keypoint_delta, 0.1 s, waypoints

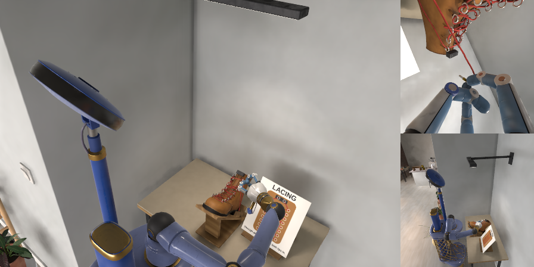R 233 1043 1113, -35 21 92, -58 -81 -3, 13, tips 0 27 99, 8 3 133, -8 3 133. Base. Camera 2174, 1 57 82, 100 -2 0

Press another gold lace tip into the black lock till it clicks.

R476507560485470501501492499t500500500i496500498m504499498 B500500500
